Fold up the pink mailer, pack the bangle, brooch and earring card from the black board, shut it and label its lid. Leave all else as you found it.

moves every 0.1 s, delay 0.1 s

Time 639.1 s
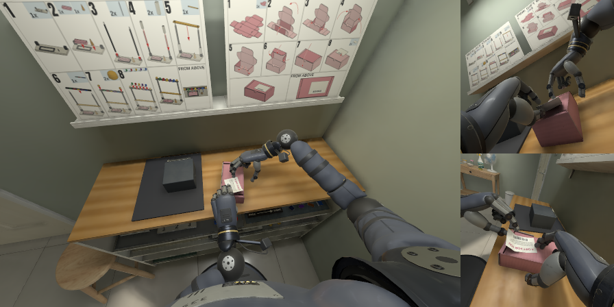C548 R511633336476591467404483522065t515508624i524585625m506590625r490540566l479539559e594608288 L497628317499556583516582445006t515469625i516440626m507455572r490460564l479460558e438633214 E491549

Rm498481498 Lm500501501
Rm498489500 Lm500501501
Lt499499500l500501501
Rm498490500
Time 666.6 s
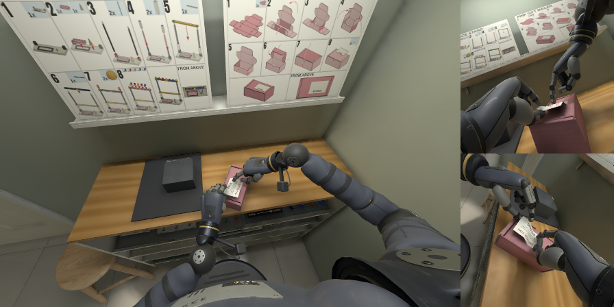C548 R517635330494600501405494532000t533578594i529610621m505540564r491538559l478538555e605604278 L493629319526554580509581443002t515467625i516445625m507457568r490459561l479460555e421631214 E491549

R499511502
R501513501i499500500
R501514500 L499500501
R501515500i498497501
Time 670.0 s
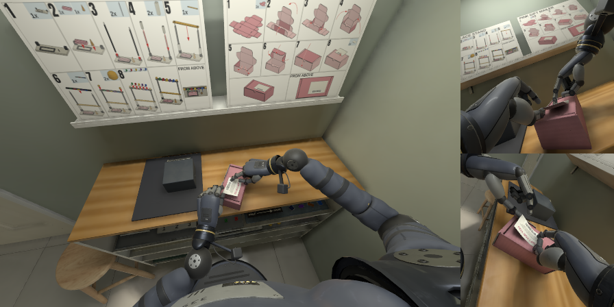C548 R516637331486599503406485532000t533578594i529611621m505540564r491538559l478538555e606605276 L489628316526553580509582443004t515467624i516440625m506457574r490460566l478461560e417629212 E491549

Ri496474506 L497500498
L497501498
L498501499
hold
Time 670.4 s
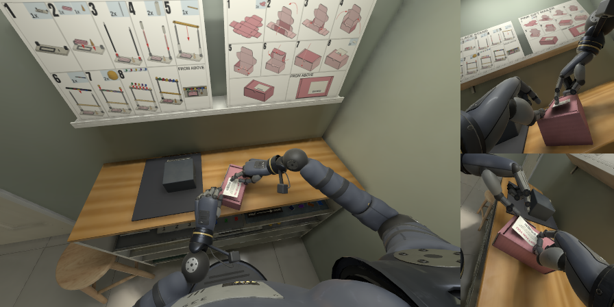C548 R515637331486599503406485532000t533578594i529611621m505540564r491538559l478538555e606605276 L488628314526553580509582443004t515467624i516440625m506457574r490460566l478461560e416628211 E491549

L500501502
Ri495473505
Lt500498500
R505512500 Lt500495500i501504500
R504504501
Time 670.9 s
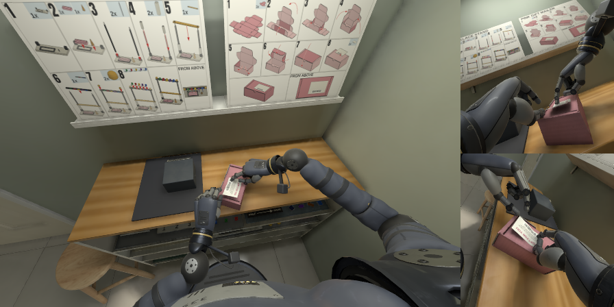C548 R516636331487599502406487532000t533578594i528610621m505540564r491538559l478538555e606605276 L488628314526553580509582443000t515464625i516441625m506457574r490460566l478461560e416628211 E491549

R504497502i496473505 L500494501e497499503
R505493503i497476504 L500484500t500495499i500504499e497499502
R508494510i498479502 L501482502498501502500t499500500i499500500
R512498520i499488501 L504484506496503504500t500495499i500503499
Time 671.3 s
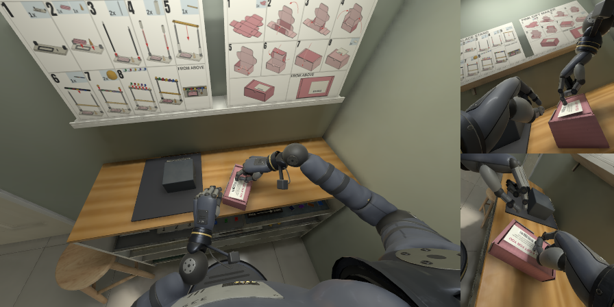C548 R518633334492600501406492533000t533578595i525585626m505540564r491538559l478538555e606604279 L488622314526556579507580441000t515461624i516445625m506457574r490460566l478461560e415628211 E491549

R513502525i500497500 L507490512493505508500t501490496i502509496m500500497r500500497l501500498
R512506523i501503500 L510497517490507511500t500500499i500499500m500500501r500500501l501500500
R509511516i501507500 L512501520489508513500t500498499i500502500m500500499r500500499l500500499
R505517508i500508500 L512503520488508513500t500499500i499500500m500500498r500499498l500499498
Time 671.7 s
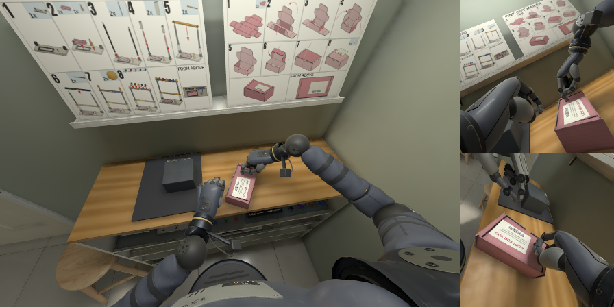C548 R522634342491600501406491532000t533578595i528589626m505540564r491538559l478538555e605603282 L493621322523570568488571431000t515459623i516446625m506457573r490460565l479461559e415630226 E491549

R503521503i499509500 L511505520489507511500t501494498i501506498r500500497l500500498
R503523501i498509499 L510507522492506509500t501487495i502512495m501500497r500500497l501500497
R502523500i498509499 L508509523495503505500t501489496i502509496m501500497r500500497l501499498e503497531
Ri497507499 L505510523t500499500i500501500m500500497l501499498
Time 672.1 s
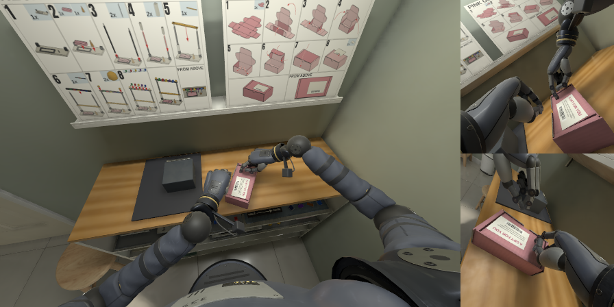C548 R522636343488599503406487532000t533578594i529601624m505540564r491538559l478538555e605603281 L496624329519578559476562425000t515457623i517447624m507456570r490460562l479460556e415629244 E491549

Ri497507499 L503511520499500500500i500499500m500500497r500500497l500500498
R499516499498500493500i497505499 L502511518t500501500m500500497r500499498l500500498
Ri497502499 L502512513m500500499r500499499l500500499
Ri498500500 L501514507t500498500i500502500
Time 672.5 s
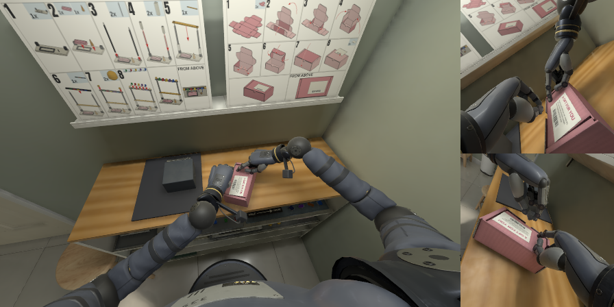C548 R522637343488599502406488532000t533579594i528616619m505540564r491538559l478538555e605603280 L498628335519579558475561425000t515459623i517446624m507456566r490459559l479460554e417629247 E491549

Rt500499501 L500511502t501492498i501507498m500500501l500500501
Ri498496502 Lt502485495i502514495m500499500l500499500
Rt500498502i498493503 Lt500504501i499498501m500500501r500500501l500500501
Ri499492503 Lm500500507r500501506l501501505
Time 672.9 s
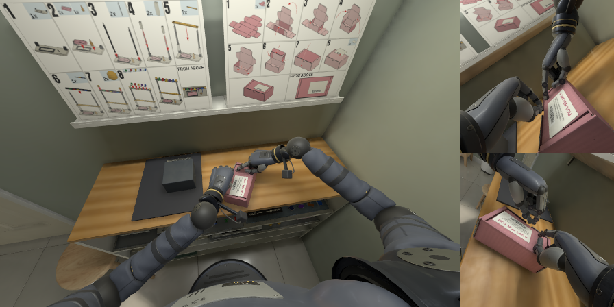C548 R522637343489599502406488532000t533579593i528616619m505540564r491538559l478538555e605603280 L498631335519579559476562425000t515457623i516447625m507456567r490459560l478459554e418629246 E491549

Ri499491503
R501513499 L501500502
R503513499i499490504 L503499503i500499500r500500502l500500502
R504512498t500499501i499489505 L505499503
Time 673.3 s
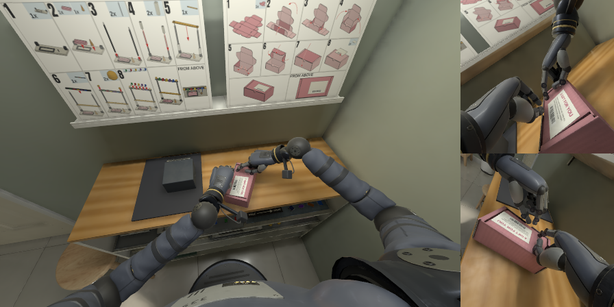C548 R523637343489599502406488532000t533577595i529616618m505540564r491538559l478538555e606603280 L499630336519579559476562425000t515462624i516444626m507456574r490460566l479461559e419629246 E491549

R504512498t500500501i499488505 L506499503i500501500
R504512497t500501500i498487505 L505499502i500501500
R504512497t500501499i498490504 L505499502
R504511498 L505498502
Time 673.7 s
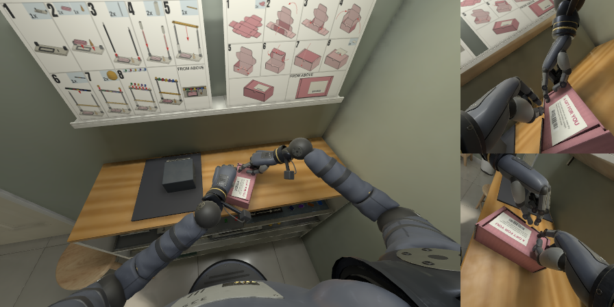C548 R524637342488599502406488532000t533578595i529614619m505540564r491538559l478538555e607603279 L502630336519579559476561425000t515462624i516445626m507456574r490460566l479461560e421630247 E491549

R505511498 L505498503
Ri499488505 L504499502
hold
Ri499485506
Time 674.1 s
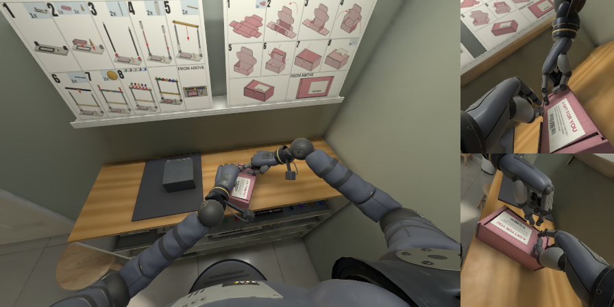C548 R525637342489599502406489532000t533578594i529616619m505540564r491538559l478538555e607602279 L503629336519579559476561425000t515462624i516445626m507456574r490460566l479461560e423630248 E491549

hold
Ri499482506
Ri499481506
Ri498480507
R503511498
Ri498480506
Ri498478507 L501501500
Ri498477507
hold
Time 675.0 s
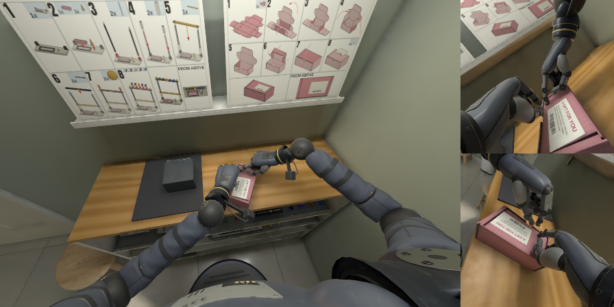C548 R525637342489599502406488532000t533578594i529614620m505540564r491538559l478538555e608602278 L503629335519579559476562425000t515462624i516445626m507456574r490460566l479461560e423630247 E491549

L501501501
Ri498477506 L504504501500501500500
Ri498476506 L507507500
Ri498475506 L508507499500501500500
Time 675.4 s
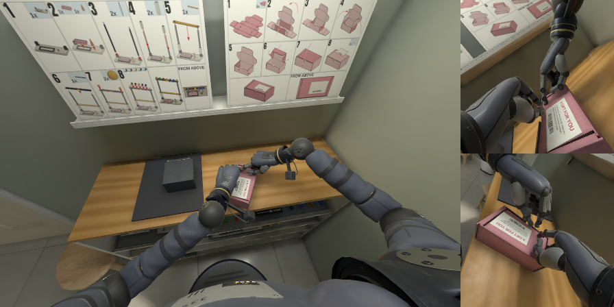C548 R525637342488599502406488532000t533578594i529613620m505540564r491538559l478538555e608602278 L505630335519579559475562425000t515462624i516445626m507456574r490460566l479461560e424630247 E491549

Ri498474506 L507507499
Ri498474506 L504506500499501500500
Ri498473506
L501503501
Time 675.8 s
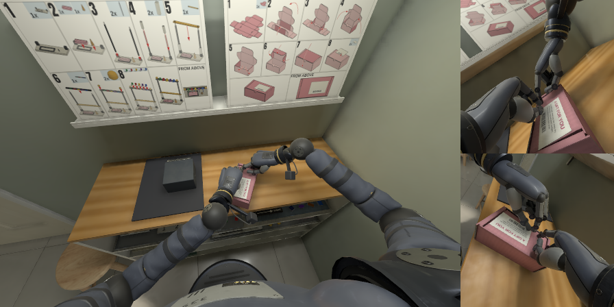C548 R525637342488599502406488533000t533578594i529612620m505540564r491538559l478538555e608602279 L507632335520579558474561425000t514459624i516445626m507456574r490460566l479461560e425630246 E491549

Ri498473506 L503503501
Ri497472506 L509504499t502504501
L514504497t502505501
Ri497471506 L517504496t502506502
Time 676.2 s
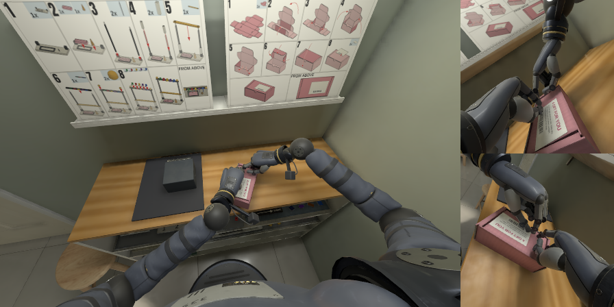C548 R525637342488599502406488533000t533578594i529612620m505540564r491538559l478538555e608602279 L510632334520579558474562425000t514458623i516445626m507456574r490460566l479461560e428631246 E491549

L517504497t502507502
L517504497t503508503
Ri497470506 L514505495t503509503
L508505492t503510503
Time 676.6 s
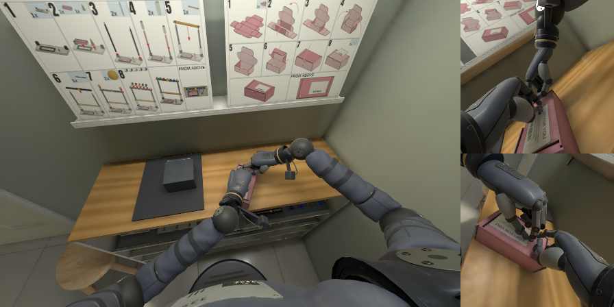C548 R525637342488599502406488533000t533578594i529612620m505540564r491538559l478538555e608602279 L516632331520579558474562426000t514457623i516444626m507456574r490460566l479461560e433632245 E491549

Ri497469506 L501505490t503511503
L498505489t503513504
Ri497468506 L495505491t502514504
L491505497t502515504
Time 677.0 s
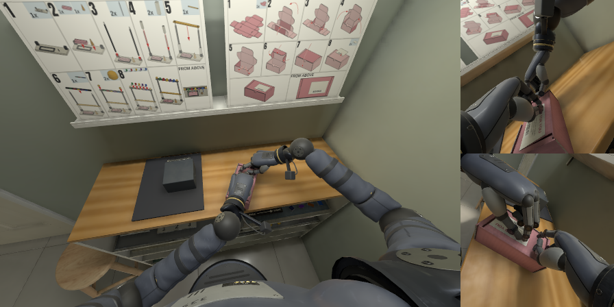C548 R525637342488599502406488533000t533578594i529612621m505540564r491538559l478538555e608602279 L515632327521578558475562426000t517457624i516444626m507456574r490460566l479461560e432633241 E491549

L487506503t501516503
L484506506t498516503
L483505506t495517503
L483505507t493517503
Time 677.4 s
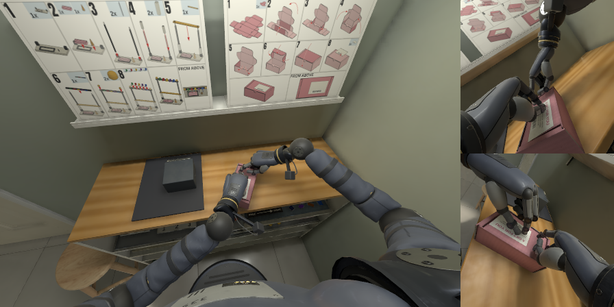C548 R525637342488599503406488533000t533578594i529611621m505540564r491538559l478538555e608602279 L509631329521579558475562426000t521460624i516445626m507456574r490460566l479461560e427632241 E491549

L485506505t492517503
Ri498469506 L488506499t491516503
L493506493t490516502
L495505490t491516502
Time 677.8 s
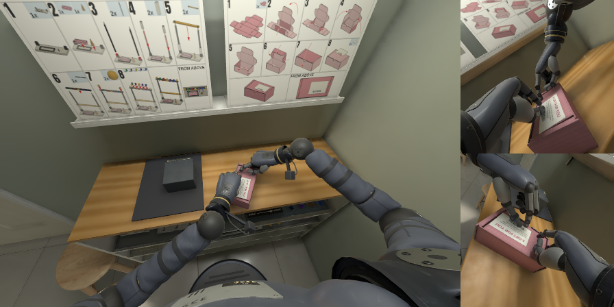C548 R525637342488599502406488533000t533578594i529611621m505540564r491538559l478538555e608602279 L505631328521578558475562426000t516461624i516445626m507456574r490460566l479461560e423631239 E491549

Ri497469506 L498505490
L506505492
Ri497469506 L513506495
L517505496t502514503
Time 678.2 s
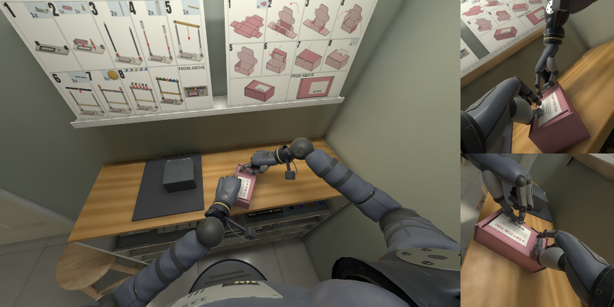C548 R525636342488599503406488533000t533578594i529610621m505540564r491538559l478538555e608602279 L506631324521578559475562426000t506463623i516445626m507456574r490460566l479461560e425632237 E491549

L518505496t506514504
L519505495t509513504
Ri497469505 L516506494t511512504
L508506492t512512503
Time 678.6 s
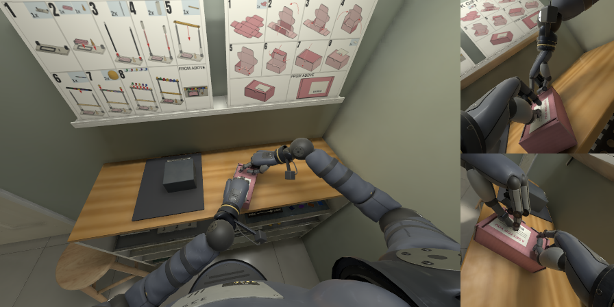C548 R525636342488599503406488533000t533578594i530609622m505540564r491538559l478538555e608602279 L513631321520579559474562426000t510462624i516445626m507456574r490460566l479461560e431633236 E491549

L502506490t511512503
L498505489t509512503
L495505490
Ri496473505 L491506497
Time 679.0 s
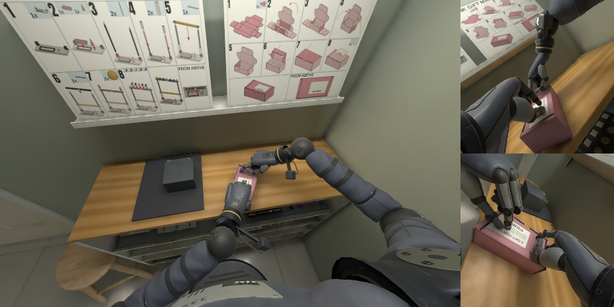C548 R525636342488599503406487533000t533578594i529608622m505540564r491538559l478538555e608602279 L512631317521579558475562426000t520462625i516445626m507456574r490460566l479461560e429633232 E491549

L487505503t500512502
Ri496474505 L484505506
L483505507t495512502
L483505507t493511502
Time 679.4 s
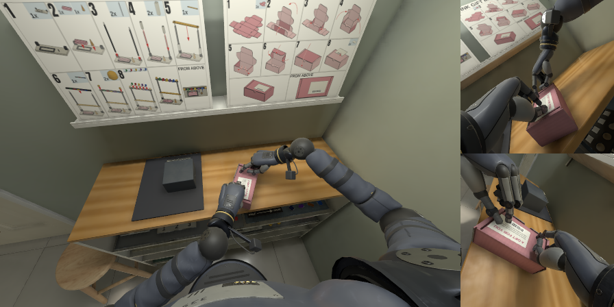C548 R525636342488599503406487532000t533578594i529608622m505540564r491538559l478538555e608602279 L506631318521579558475562426000t524463625i516445626m507456574r490460566l479461560e424632232 E491549

Ri497474504 L485505507t492511502
Ri497475504 Lt490510501
L496504504t490509501
Ri497476504 Lt490508501
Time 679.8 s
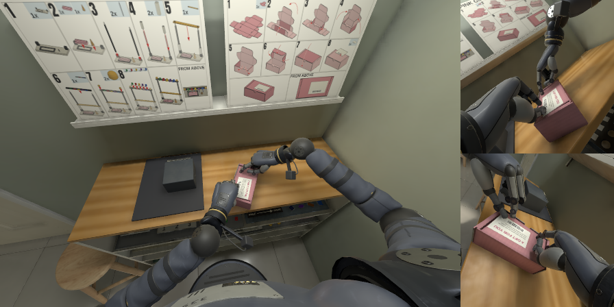C548 R525636342488599503406487532000t533578594i529608622m505540564r491538559l478538555e608602279 L502631319521579558475562425000t517464625i516445626m507456574r490460566l479461560e420631232 E491549

Lt492507501
R504513499
R501512500i496477505 Lt496506501
R499510501
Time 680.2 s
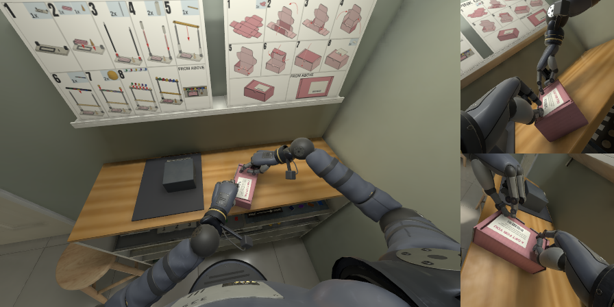C548 R524636342488599502406488532000t533578594i529606622m505540564r491538559l478538555e607602279 L502631319521579558474562425000t512464624i516445626m507456574r490460566l479461560e420631232 E491549

R498509501 Lt498505501
R498508501
R499506501i497481503 Lt499504501
R500503501i497484502 Lt500504501
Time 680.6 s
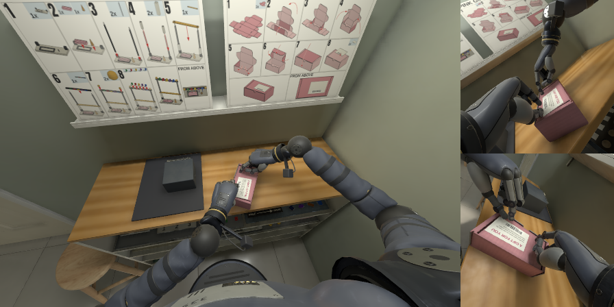C548 R522635342490599502406490532000t533578594i528599625m505540564r491538559l478538555e606603281 L502631319521579558474561425000t512463624i516445626m507456574r490460566l479461560e420631232 E491549

R501496501i497487502 Lt500503501
R501488501i497489501 L500501502t501503501
R500482501i499496500 L500492501
R499482500i502510498 L500482501t502502501
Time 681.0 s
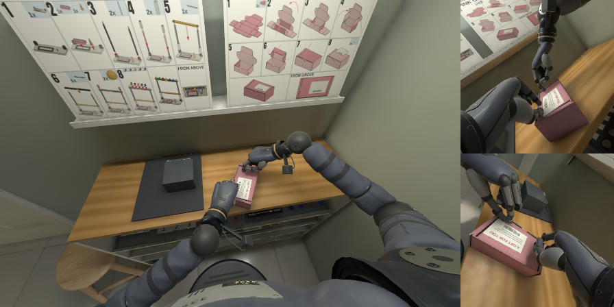C548 R522629342493600501406493532000t533578594i525588626m505540564r491538559l478538555e605601283 L502628319520579558474561425000t513465625i516445626m507456574r490460566l479461560e420631232 E491549

R499490500i503515497 L499477501t502498500
Ri502514498 L499480500t501497500
Ri502512497 L500489500t501497499
Ri501508498
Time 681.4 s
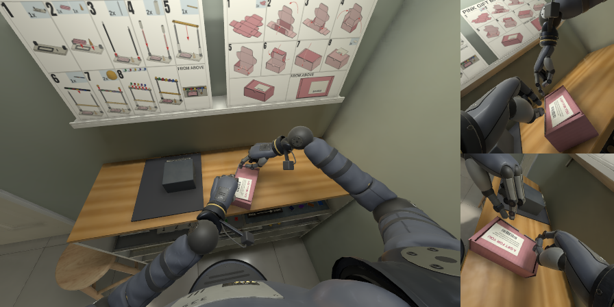C548 R522627342493600501406493532000t533578594i528606623m505540564r491538559l478538555e605600284 L502622319520579558474561425000t515462625i516445626m507456574r490460566l479461560e422631235 E491549

R500500500
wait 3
L500500499
hold
hold
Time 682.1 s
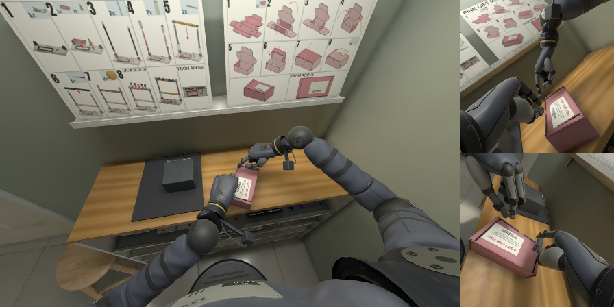C548 R522627342493600501406493532000t533578594i529609622m505540564r491538559l478538555e605600284 L502622319520579558474561425000t515462624i516445626m507456574r490460566l479461560e422632235 E491549

R509491501500502500500 L487497505499500501500t500502500i500498500e487496508
R518482504500503500500 L474493510497500501500t500510500i499489500e476491515
R521479505500503500500e511490496 L468491513496500501500t500519500i499481500
R519481504500503500500 L468492513495500502500t500525500i499475500
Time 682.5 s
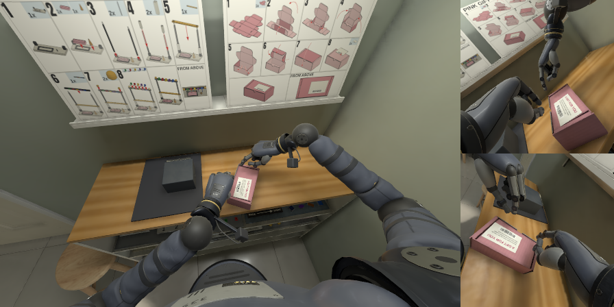C548 R527622343493600501407493535000t533578594i529609622m505540564r491538559l478538555e609597283 L494620322519581555474559423004t515467624i516439626m507456574r490460566l479461560e413628240 E491549

R512488502 L469492513495500502500t500522500i500479500
L472492512496500501500
L482495508
Li500498500
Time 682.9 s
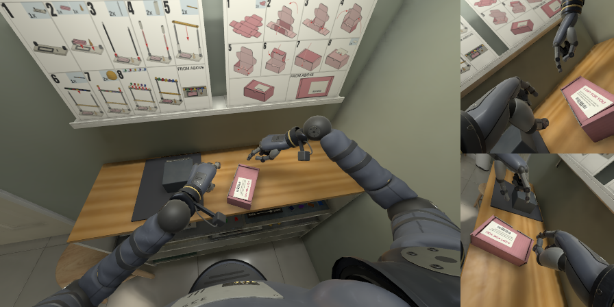C548 R532618344493600501407493537000t533578594i529609622m505540564r491538559l478538555e610595282 L481617327518585550472553420041t515491624i515415626m507456574r490460566l479461560e404623244 E491549

hold
hold
hold
R500500500
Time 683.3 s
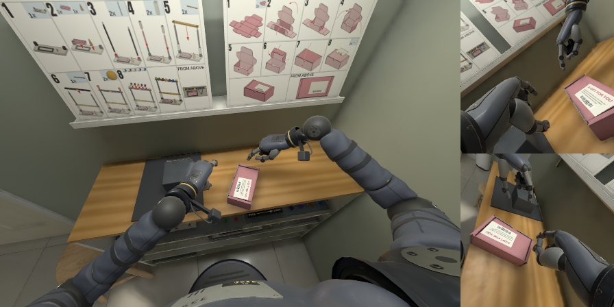C548 R532618344493600501407493537000t533578594i529609622m505540564r491538559l478538555e610595283 L481617327518585550472553420042t515492624i515415626m507456574r490460566l479461560e404623244 E491549

Rt500498502
Rt499485516i498500501m500498512r500498504l501499501
Rt493453531i495498502m500511540r499499527l502496515
Rt486426528i493496502m499541557r498521555l500507541
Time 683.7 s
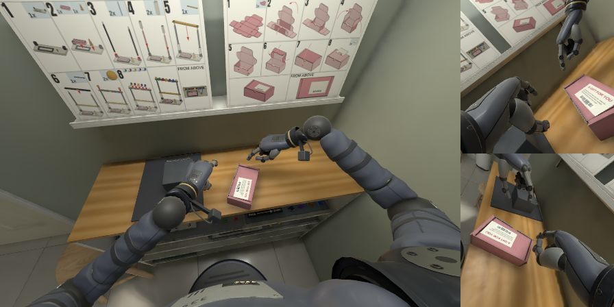C548 R532618344493600501407493537000t532564610i527610623m505538578r490535566l479536558e610595282 L481617327518585550472553420042t515492624i515415626m507456574r490460566l479461560e404624244 E491549

Rt487432516m499565548r497556557l495541552
Rt488450500m499557523r498569536l493569533
Rt493474495i499500500r499551510l496557510
Rm500512499
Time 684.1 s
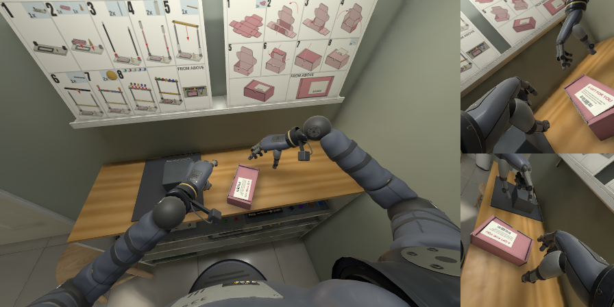C548 R532618344493600501407493537096t517493625i521606624m504602626r488598623l473593607e610595282 L481617327518585550472553420042t515492624i515415626m507456574r490460566l479461560e404624244 E491549

Rr500508498l499510496
Rr500504499l499506497
hold
hold
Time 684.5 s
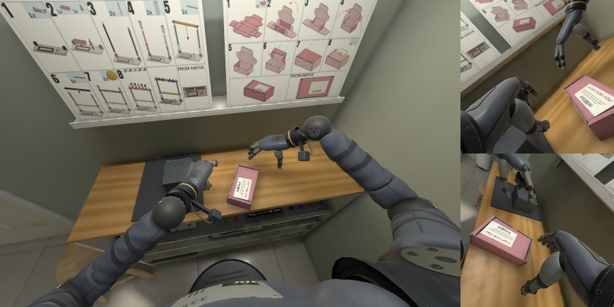C548 R532618344493600501407493537096t515488623i521606624m504606626r488607621l472603603e610595282 L481617327518585550472553420042t515492624i515415626m507456574r490460566l479461560e404624244 E491549

hold
hold
hold
hold
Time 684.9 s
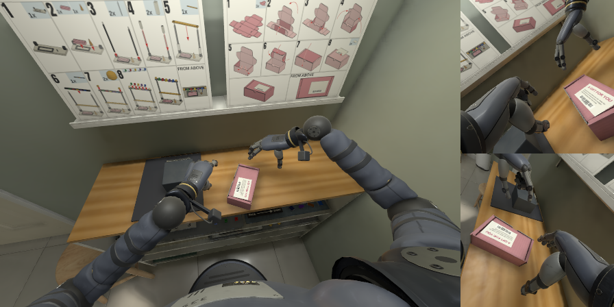C548 R532618344493600501407493537096t515488623i521606624m504606626r488607621l472604603e610595282 L481617327518585550472553420042t515492624i515415626m507456574r490460566l479461560e404624244 E491549

hold
hold
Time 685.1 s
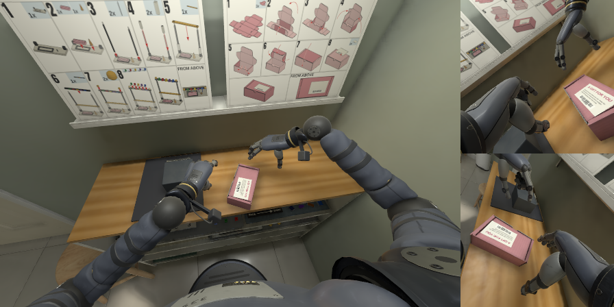C548 R532618344493600501407493537096t515488623i521606624m504606626r488607621l472604603e610595282 L481617327518585550472553420042t515492624i515415626m507456574r490460566l479461560e404624244 E491549

hold
hold
hold
hold
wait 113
done
